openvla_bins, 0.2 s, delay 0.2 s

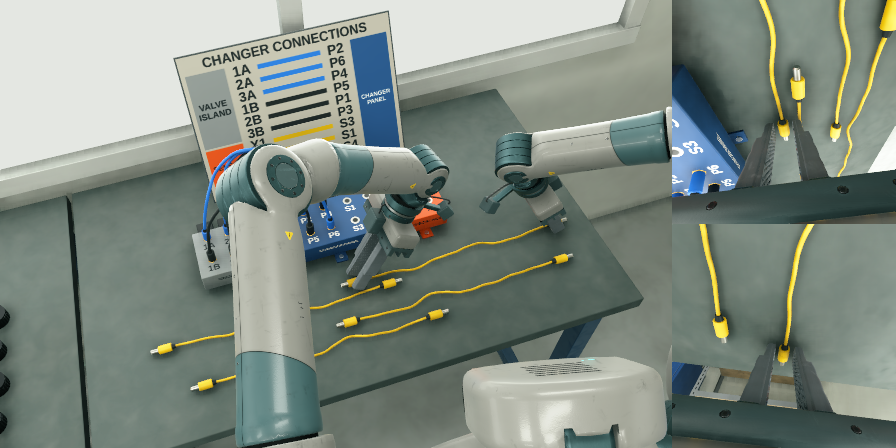R 433 -8 1285, 49 40 77, -30 -76 58, 24. L 40 99 1219, -40 72 56, 30 68 -67, 25. Base. Camera 1053, -4 -60 -80

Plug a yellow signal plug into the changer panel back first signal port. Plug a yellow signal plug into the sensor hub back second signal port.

128 128 128 128 128 128 1 128 128 128 128 128 128 0 128 128 128
